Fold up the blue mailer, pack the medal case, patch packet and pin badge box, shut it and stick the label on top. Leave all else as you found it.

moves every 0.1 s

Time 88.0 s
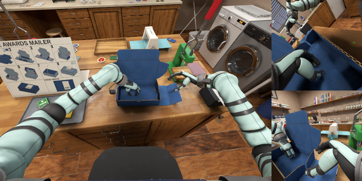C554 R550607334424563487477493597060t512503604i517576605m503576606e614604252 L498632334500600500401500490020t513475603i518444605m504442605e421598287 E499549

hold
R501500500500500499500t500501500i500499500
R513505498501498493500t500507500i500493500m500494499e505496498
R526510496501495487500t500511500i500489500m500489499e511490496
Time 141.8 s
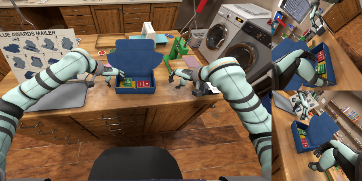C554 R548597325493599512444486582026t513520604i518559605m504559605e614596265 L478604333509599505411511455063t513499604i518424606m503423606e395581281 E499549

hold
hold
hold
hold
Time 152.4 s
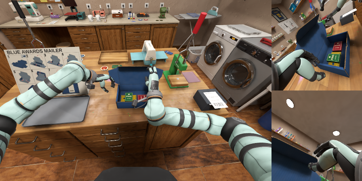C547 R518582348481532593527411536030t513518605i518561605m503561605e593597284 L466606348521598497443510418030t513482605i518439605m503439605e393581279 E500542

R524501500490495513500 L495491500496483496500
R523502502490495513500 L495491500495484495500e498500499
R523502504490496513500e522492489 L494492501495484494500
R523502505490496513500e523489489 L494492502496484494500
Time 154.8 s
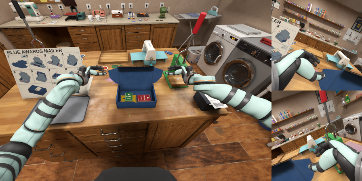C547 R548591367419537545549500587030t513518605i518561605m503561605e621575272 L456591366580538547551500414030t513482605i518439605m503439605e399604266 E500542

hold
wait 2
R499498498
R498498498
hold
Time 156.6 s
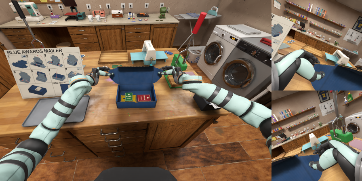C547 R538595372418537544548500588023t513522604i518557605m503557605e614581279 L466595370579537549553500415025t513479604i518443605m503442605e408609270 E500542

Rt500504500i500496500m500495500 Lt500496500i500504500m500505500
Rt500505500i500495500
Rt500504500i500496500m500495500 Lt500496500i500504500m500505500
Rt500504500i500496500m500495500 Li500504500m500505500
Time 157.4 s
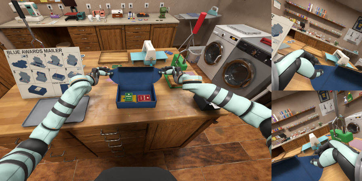C547 R538595372418537544548500588004t513531605i518547605m503547606e614581278 L465595370579538549553500415007t513472604i518452605m503452606e408608270 E500542

Rt500499500i500495500 Lt500497500i500505500m500501500
Rt500506498i500497499m501496498 Lt500496500i500505500
Rt501516494i499492496m501492497 Lt500501500i500505500
Rt503525488i499487492m501490495 Lt500492498i500505498m501506498
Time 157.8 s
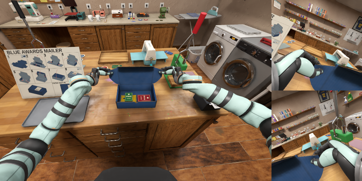C547 R538595372418537544548500588000t513532604i518543605m504546606e614581279 L465595370579537549553500415004t513471604i518456606m503453606e408608270 E500542

Rt504526487i499486492m500490495 Lt502483493i499511494m501509496
R500498498500501500500m500489495 L500499498500499500500t503474488i499514491m501510495
R498498492500508500500t503524488 L502499492500492500500i499512493
R496499485500515500500 L504499485500485500500i499513493m500510495
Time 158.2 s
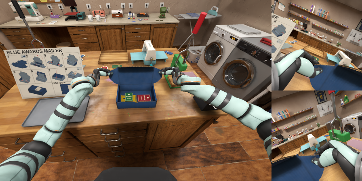C547 R538595370422538550554500584000t511534603i515544604m503546606e613583278 L466595368575538555559500419000t512467603i516458604m505455605e411611269 E500542

R494500482500518500500t505523489i501485493e481537495 L507499483500482500500i500514493
R490500483500518500500e470543496 L510499484501482500500
R485499485500518500500e460545497 L515499485501482500500t504479490m500512494
R480499486501517500500m502488493e450543499 L520498487500483499500e541510498
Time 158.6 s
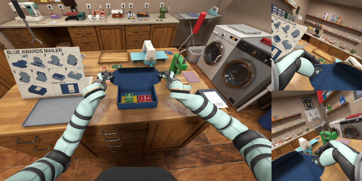C547 R535595364439538569575500566000t512535603i516545605m503545605e602600276 L469595362557538573579501439000t513466603i519457605m504455605e428620264 E500542

R475499490501516501500e443538500 L525499491500484499500e535503504
R474499493500514501500i500483492m501492496e442530499 L526499495500486500500e535500505
R477501491500508500500e455522495 L522501494500492500500i497516492m501508496
R482504488e472517490 L518504490
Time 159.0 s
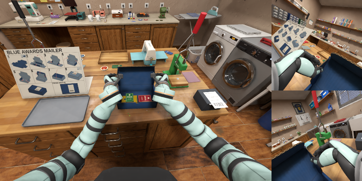C547 R528595361453538580586499551001t515535604i517549606m505549607e580614274 L476595359542538583589501455000t515467603i519454605m504455605e441622264 E500542

R487509484500496501500e488515484 L514508485500505499500
R490513482499492501500e500514479 L511511483500509499500
R492516482499489501500e508512477 L508515483499511499500
R493518483499488501500 L506518485499512499500
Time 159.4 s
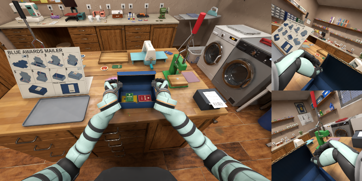C547 R528600354448537577583498556004t515535604i518552607m504551608e579620266 L477600352548536580585502448004t514467603i518450607m506450607e438625259 E500542

R493521486498487501500 L506521487498512499500
R494522488498487501500 L506522489498512499500
R496523491498487501500 L505523491498513499500
R497525493498488501500 L504525493498512499500
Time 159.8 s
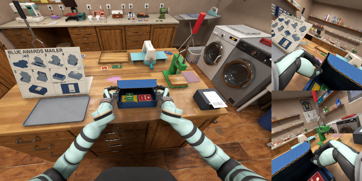C547 R529608348439537570575498566006t516533604i517553607m504550607e588621258 L477608347557536574578502438006t512469604i518450607m506450607e428627251 E500542

R498524494498490501500e522494491 L503525494498510499500t503476489
R499522495498492501500e519494493 L501523495497508500500
R498514497e512495496 L501515497
R497506499t501526487i499477490 Lt503472487i498521491m498513494
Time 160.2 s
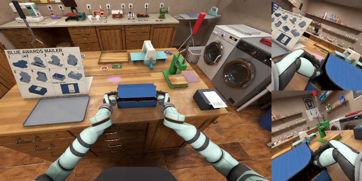C547 R529615346435537566571499570006t515531605i518551607m504548607e594620253 L476615344561537570575502434008t513472605i518451606m506451607e422627246 E500542

R496502500 L502503500
hold
hold
Rt502525488i500481492m500490495 Lt503475489i499518492m499510496
Rt500512496i500491497m500495498 Lt501488496i500508497m499505498
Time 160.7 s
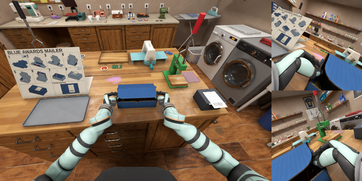C547 R529616346435537566571499571005t515531605i516550606m504548607e594620253 L476615344561537570575501434008t513472605i517451606m505452607e422627246 E500542

Rt500499500i501501500m500501500 Lt500501500i500499500m501500500
Rt500499500i501502500 Lt500501500m501498500
Rt499498500i501502500m500502500 Lt500501500i500498500m501497500
Rt499498500i500502500m500503500 L501499500t499501500i500498500m500497500
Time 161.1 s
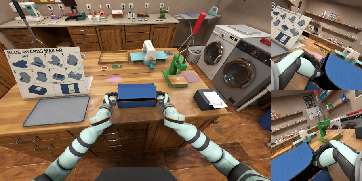C547 R529616345433537565570500572009t515529605i516552606m504550607e595620253 L477616344562538569574501433012t513474605i517449607m505451606e421626245 E500542

Rt499496500i500504500m500504500 Lt499503500i500496500m500496500
Rt499491499i501508499m500509499 Lt499509499i500490498m500491499
Rt499493499m500507499 Lt500506499m499493499
Ri502504498m499504499 Lt500503500
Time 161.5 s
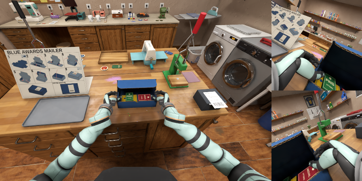C547 R529616345433537564569500572023t514522604i517559606m504557606e595619253 L477616344563538568573500432025t512480604i518441605m505443606e421626246 E500542

Rt499499500i501500499 Li500499500m499499500
R501498493i501498500 L499498493i500502501
R502497485 L499497485t500499500i500503501
R503496481 L499497480
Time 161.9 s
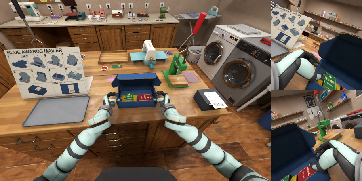C547 R529616342433538564569500572025t513521604i518559605m503558605e596620250 L477616341563538568573500432026t512480605i518441606m504442606e421627243 E500542

R503496480i500499500 L499496480
R509493488497498496500e514493498 L493494487497502503500
R517488500493495491500e525481515 L484490497492504509500
R521486506490493488500e528474522 L480488503489505512500
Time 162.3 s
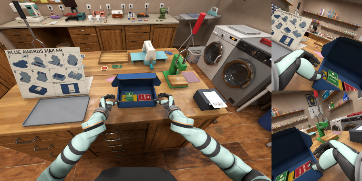C547 R533613338433545560566499575024t513521604i518558605m503558605e602617251 L473613336562545564571501430025t512479605i518442606m504442606e417626242 E500542

R522485507489493487500e527470522 L480488504489506512500
R520483506490493487500e525467522 L481487503489506513500
R518482504491492487500e522466522 L482487502490507513500
R515480504491492486500 L485490502491509513500
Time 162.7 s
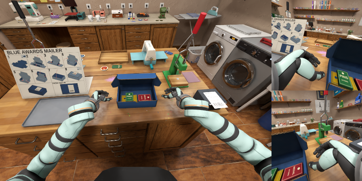C547 R543607340439566544557499582024t513521604i518558605m503558605e613603259 L464609337557566549564502423025t512479605i518442606m504442606e410620251 E500542

R511478506491491486500 L490492504493510513500
R507477507492490487500 L493494506495510513500
R503475506493490487500 L495495506495511512500
R499472505494489487500 L498496506496513512500
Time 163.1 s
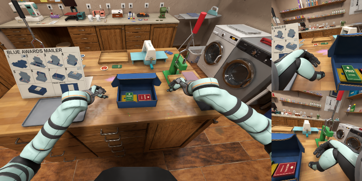C547 R546598342449582527544498590024t513521604i518558605m503558605e617588270 L461607339549581533550505413025t512479605i518442606m504442606e405613260 E500542

R496472504495489487500 L499497506497513512500
R494472504495489488500 L500497506498513511500
R494472505495489488500 L501498505499514510500
R490473505494489488500 L502499505500514510500
